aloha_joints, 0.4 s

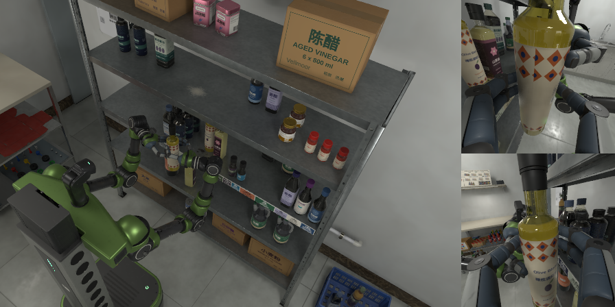R joints 10 56 108 124 -100 76, 530 -67 1148, 25 97 0, 97 -25 0, 51, tips 0 -33 144, 12 36 146, -12 36 147. L joints -5 54 109 107 -104 82, 531 -53 1096, 26 -94 -21, -96 -26 1, 52, tips 0 33 145, 12 -36 146, -12 -35 146. Torso joints 272. Base. Camera -370 -883 2442, 59 32 -74, 56 -83 8
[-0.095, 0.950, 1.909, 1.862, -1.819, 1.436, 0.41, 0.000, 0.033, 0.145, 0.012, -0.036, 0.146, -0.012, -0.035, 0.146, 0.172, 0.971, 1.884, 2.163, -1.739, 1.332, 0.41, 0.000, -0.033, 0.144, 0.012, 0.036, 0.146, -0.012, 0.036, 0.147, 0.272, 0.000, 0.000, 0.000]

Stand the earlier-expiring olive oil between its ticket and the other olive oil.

[-0.094, 0.949, 1.912, 1.864, -1.818, 1.436, 0.45, 0.000, 0.036, 0.145, 0.012, -0.039, 0.146, -0.012, -0.039, 0.146, 0.172, 0.972, 1.884, 2.163, -1.740, 1.331, 0.29, 0.000, 0.005, 0.128, 0.012, 0.002, 0.136, -0.012, 0.002, 0.137, 0.272, 0.000, 0.000, 0.000]
